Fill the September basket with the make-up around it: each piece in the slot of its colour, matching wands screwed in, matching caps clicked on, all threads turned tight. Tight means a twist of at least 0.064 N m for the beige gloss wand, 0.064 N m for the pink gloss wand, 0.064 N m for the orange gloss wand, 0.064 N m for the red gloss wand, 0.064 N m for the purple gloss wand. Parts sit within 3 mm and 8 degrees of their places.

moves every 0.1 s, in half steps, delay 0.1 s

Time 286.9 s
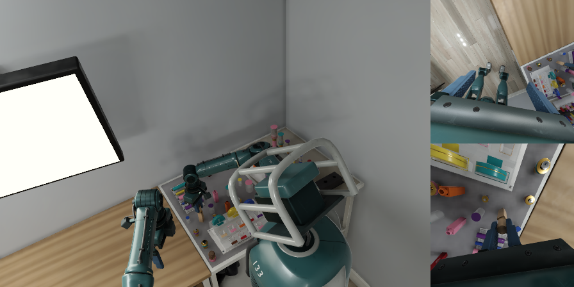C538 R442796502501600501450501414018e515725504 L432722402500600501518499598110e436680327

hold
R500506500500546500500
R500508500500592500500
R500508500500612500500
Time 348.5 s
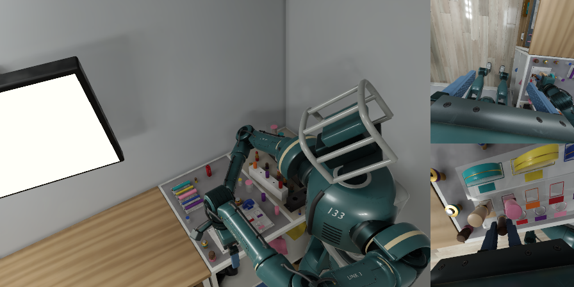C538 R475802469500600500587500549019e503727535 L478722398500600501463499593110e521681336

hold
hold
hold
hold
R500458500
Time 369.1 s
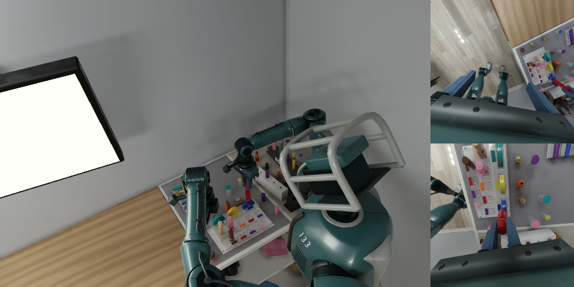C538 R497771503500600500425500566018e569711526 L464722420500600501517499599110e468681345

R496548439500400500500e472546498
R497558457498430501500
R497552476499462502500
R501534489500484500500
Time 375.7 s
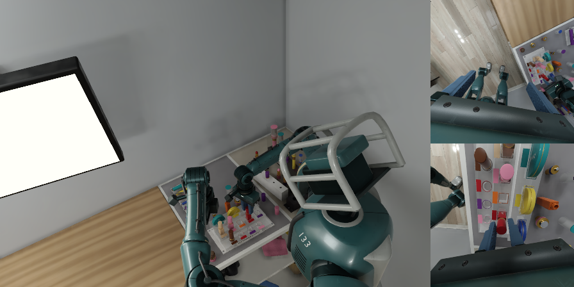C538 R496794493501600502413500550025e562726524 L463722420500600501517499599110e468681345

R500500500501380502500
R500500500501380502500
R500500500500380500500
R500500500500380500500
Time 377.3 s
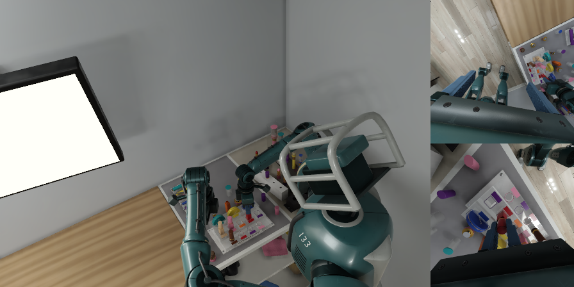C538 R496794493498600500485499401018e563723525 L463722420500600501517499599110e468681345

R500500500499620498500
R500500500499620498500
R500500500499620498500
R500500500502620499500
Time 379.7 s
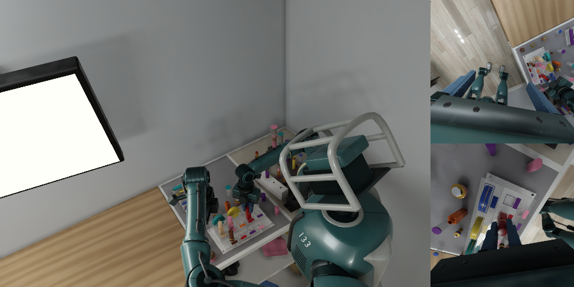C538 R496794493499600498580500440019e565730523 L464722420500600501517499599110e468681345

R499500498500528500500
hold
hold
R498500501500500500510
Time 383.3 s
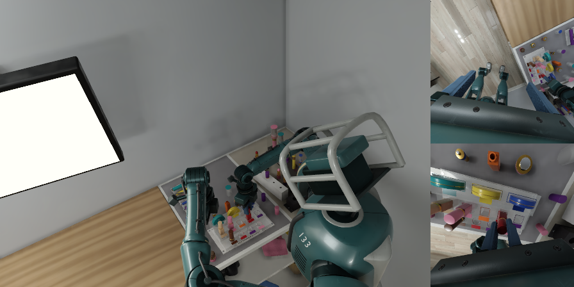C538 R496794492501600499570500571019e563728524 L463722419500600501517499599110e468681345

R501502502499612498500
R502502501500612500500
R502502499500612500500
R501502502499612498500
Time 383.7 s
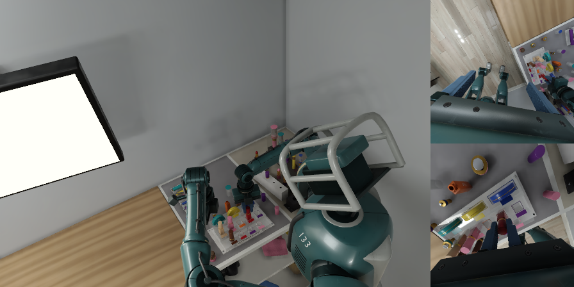C538 R496794493499600498600501498019e564729523 L463722419500600501517499599110e468681345

R501502502499610498500
R500502500499604498500
R499500498499568498500
hold
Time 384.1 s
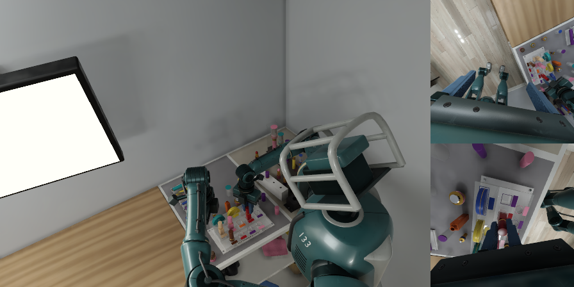C538 R496794493499600498577500436019e565730523 L464722419500600501517499599110e468681345

hold
hold
R498500501500488500500
R498500501500476500506
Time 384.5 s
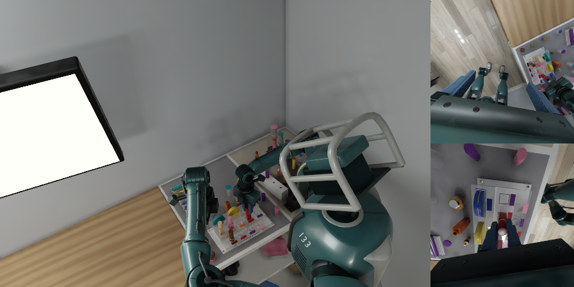C538 R496794493499600498578500437018e565730523 L464722420500600501517499599110e468681345

R500500500500480500500
R500500500500492500510
R500500500500498500509
hold
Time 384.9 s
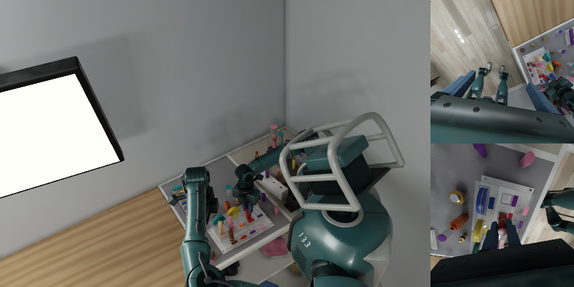C538 R496794493499600498583500444022e565730523 L463722420500600501517499599110e468681345

hold
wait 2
R502472499
R501440504500498500500
R503420518501486502500
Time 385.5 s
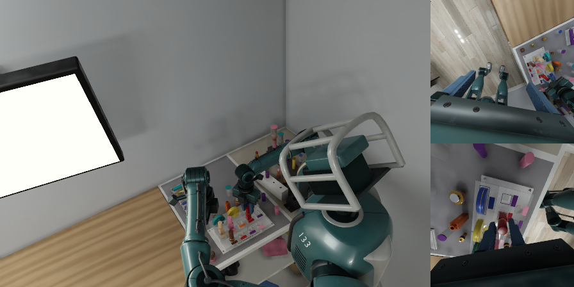C538 R496790493499600498583500444027e565727524 L463722420500600501517499599110e468681345

R507424538500470500506
R513454571500442500500
R518488599500418500500
R522508613502408501500
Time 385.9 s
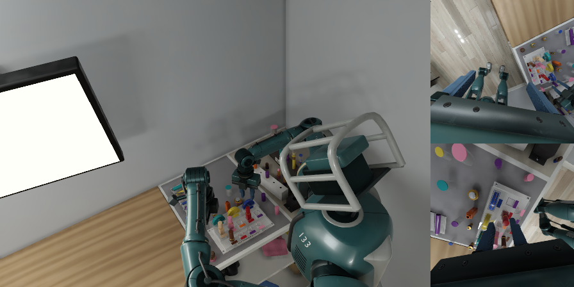C538 R498778504500600498596500472033e570709526 L463722419500600501517499599110e468681345

R520514613502406501500
R520514613501404502500
R521516611501406502500
R521514611503406503500
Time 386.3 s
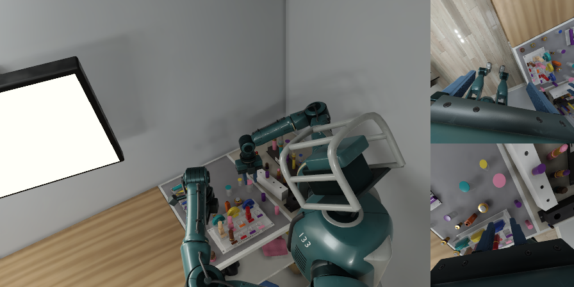C538 R503781528500600499592500539033e573698525 L463722419500600501517499599110e468681345

R521514611502406501500
R519514611502406501500
R519516611502406501500
R520518607502408501500
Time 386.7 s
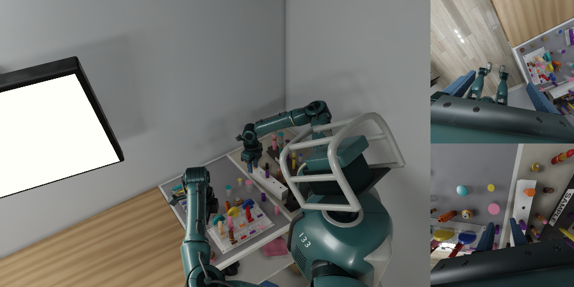C538 R508784551500600500547500588033e572702526 L463722419500600501517499599110e468681345

R517524585502426501500
R510532553502450499500
R503526524502474499500
R500512508
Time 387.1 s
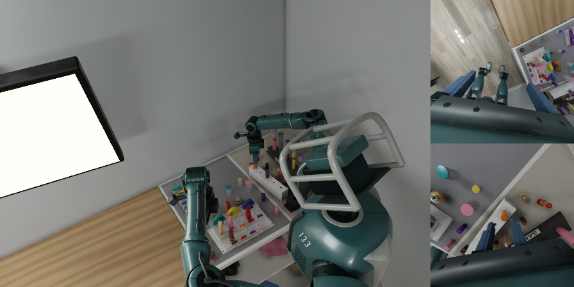C538 R511789567500600500502500600033e570712526 L463722420500600501517499599110e468681345

hold
hold
hold
R496506499
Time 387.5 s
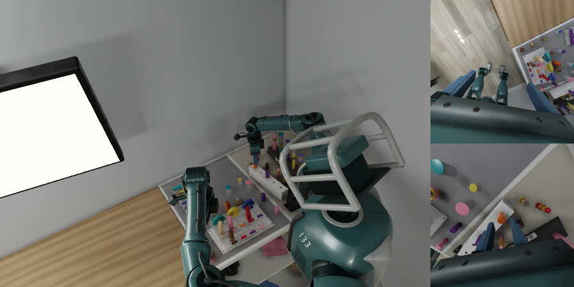C538 R511789567500600500501500600033e570712526 L463722419500600501517499599110e468681345

R493516498501500498496
R495530497
R500538500500500500496
R502534499
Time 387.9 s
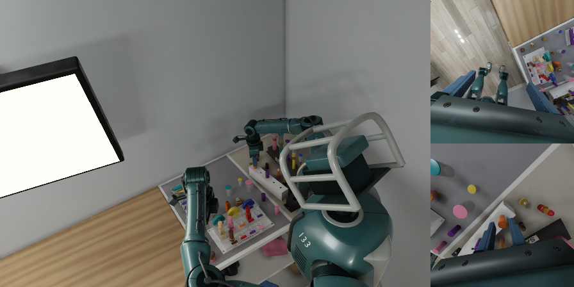C538 R510795567501600501501499600025e568717526 L463722420500600501517499599110e468681345

R500522500500500500496
R500510500
R500502500500500500496
hold
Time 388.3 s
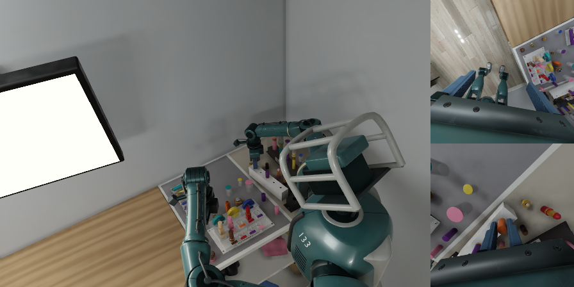C538 R510798567501600501500499600019e568719525 L463722420500600501517499599110e468681345

R500500500500500500496
R500494500
R500470500
R500440500
R498408499500498500500
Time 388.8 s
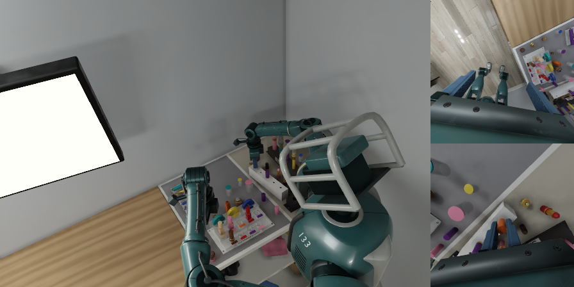C538 R510794567501600501501499600018e569715526 L463722420500600501517499599110e468681345

R493392490500490500500
R474414462500460500500
R456452432498426501500
R442482411498404501500
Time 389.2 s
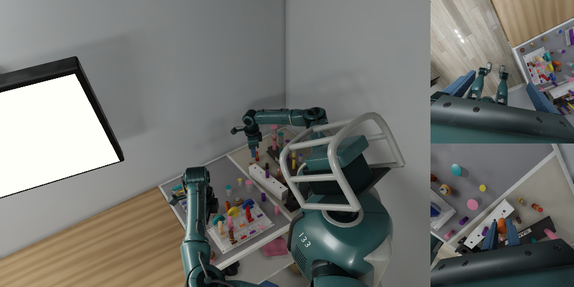C538 R507775562501600501481499598018e571706526 L464722419500600501517499599110e468681345

R434498399499392502500
R432506393499388502500
R432506395501388502500
R432504395501388502500e449566490
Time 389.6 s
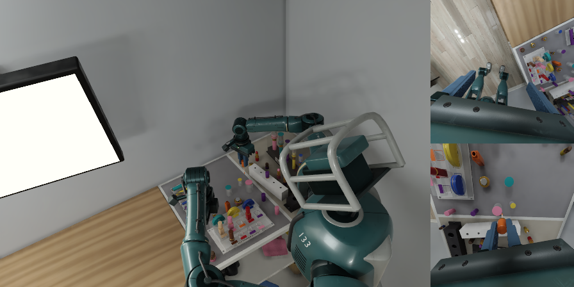C538 R493774541500600500417500555018e565719526 L464722420500600501517499599110e468681345

R433506397500388500500e437560486
R433508397498388501500
R437510402498396501500
R456518430501424502500
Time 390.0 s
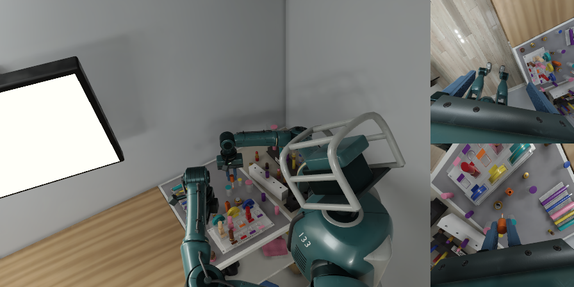C538 R480775522500600500401500487018e554728523 L463722420500600501517499599110e468681345

R475524460501458502500
R489518485498482501500
R497508497
R500502500500500500500
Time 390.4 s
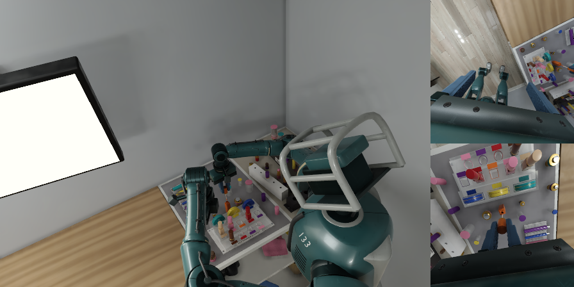C538 R473779512500600499413500450018e547734520 L464722420500600501517499599110e468681345

hold
hold
hold
hold
R501504502502500499500
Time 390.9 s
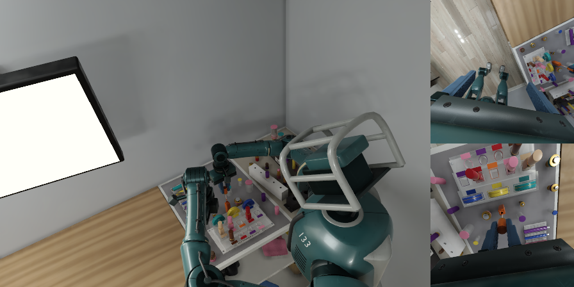C538 R473779511500600500413500450018e547734520 L463722420500600501517499599110e468681345

R501508504504500499500
R501516502
R500522500
R500536500
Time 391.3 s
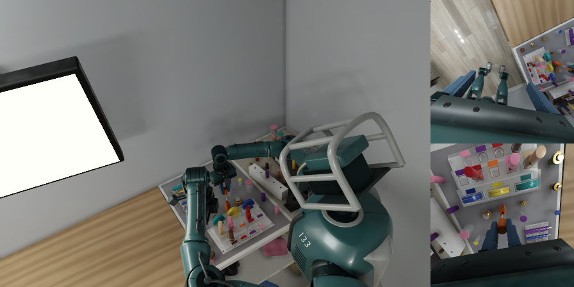C538 R473782512500600501413501450018e547735520 L463722419500600501517499599110e468681345

R501548502
R500550500
R500542500
R500524500
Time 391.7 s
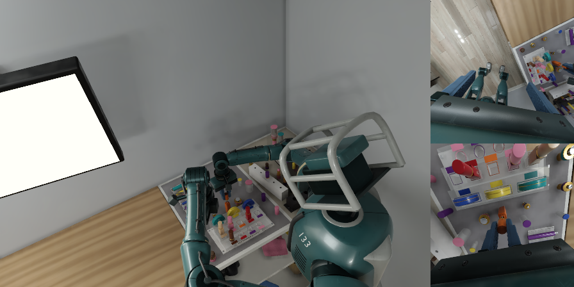C538 R473792512501600501413501450018e547738519 L463722420500600501517499599110e468681345

hold
R500500500
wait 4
R500502500
R499504498
R499506498
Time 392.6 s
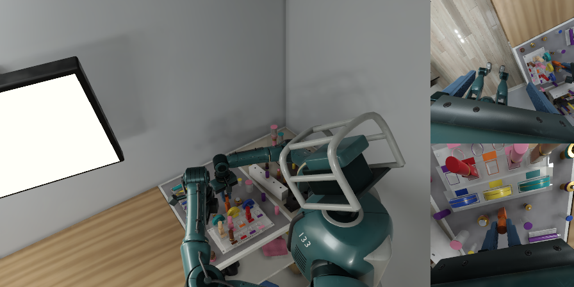C538 R473793512500600501413501450018e547738518 L463722420500600501517499599110e468681345

R500506500
R500508500
R500510500
R500508500
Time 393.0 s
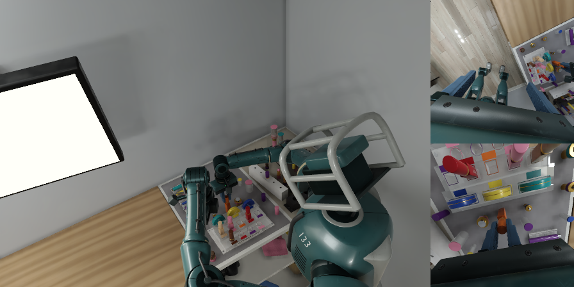C538 R473795512500600501413501450018e547739518 L463722420500600501517499599110e468681345

hold
hold
R500504500500546500500
R500506500500592500500
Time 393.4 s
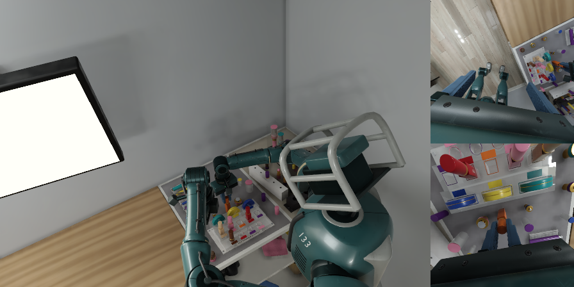C538 R473795512500600501412501453018e547739518 L464722419500600501517499599110e468681345

R500508500500612500500
R500508500500614500500
R500508500500614500500
R500508500500614500500
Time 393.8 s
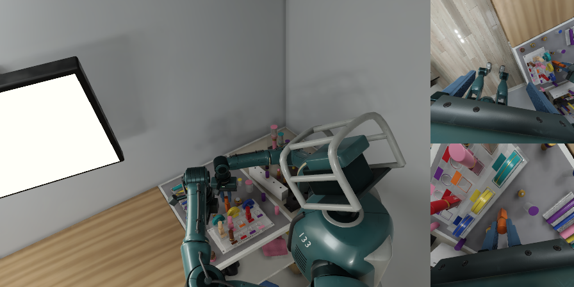C538 R473796512500600501405500531018e548742516 L464722419500600501517499599110e468681345

R500508500499614498500
R500508500499614498500
R500508500500614500500
R502508499500614500500
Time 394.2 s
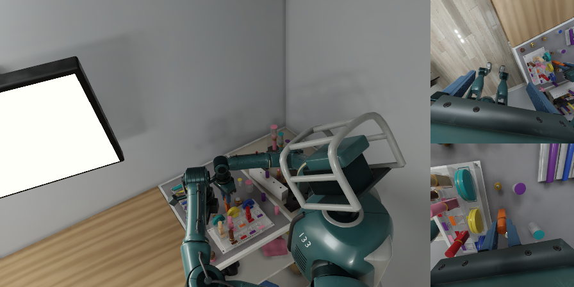C538 R473796512501600501458499591018e547746514 L464722419500600501517499599110e468681345

R500508500500614500500
R500508500499614498500
R500508500500616500500
R502508499500616500500
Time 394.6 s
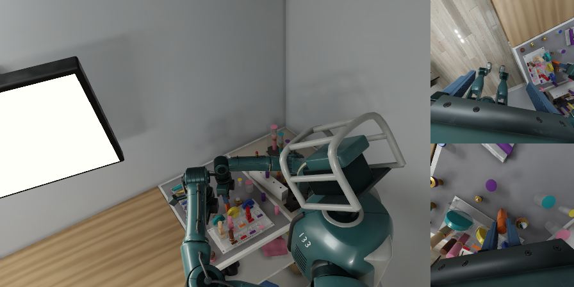C538 R473796512500600501539499592018e547751511 L464722419500600501517499599110e468681345

R502508499500614500500
R501508502499614498500
R501508502499614498500
R502508499499614498500e497520482
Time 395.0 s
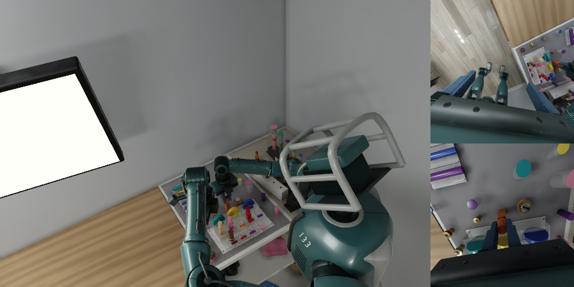C538 R473796512500600501594500534018e546757506 L464722419500600501517499599110e468681345

R502508499500616500500e500514487
R502508499500614500500e500508494
R502508499499614498500e500500500
R502508501499614498500e498506492
